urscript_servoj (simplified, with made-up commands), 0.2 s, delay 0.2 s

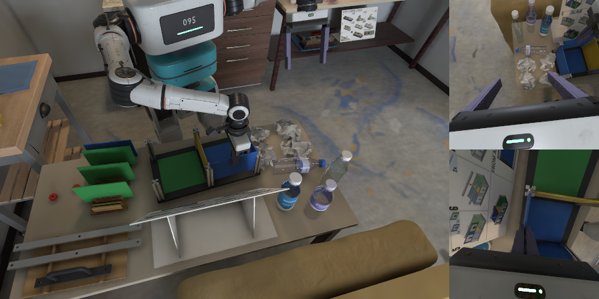R joints 91 14 -103 74 -86 78 -16, 524 -55 888, 0 0 -100, -97 25 0, 3. L joints 109 79 -82 125 -85 87 -150, 429 311 1109, 42 -12 -90, -29 -96 0, 128. Torso joints 383. Base. Camera 939 -373 1616, -52 34 -79, 54 84 1
right: servoj([1.5811, 0.2421, -1.7895, 1.2838, -1.5046, 1.3679, -0.2791])
right: rq_move(249)
left: servoj([1.9042, 1.3816, -1.4336, 2.1731, -1.4770, 1.5242, -2.6215])
left: rq_move(0)
set_torso([0.383])
set_base([0.000, 0.000, 0.0000])

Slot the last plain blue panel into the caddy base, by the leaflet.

right: servoj([1.5444, 0.2341, -1.8058, 1.2680, -1.5295, 1.3326, -0.2807])
right: rq_move(255)
set_base([0.000, 0.000, -0.0003])
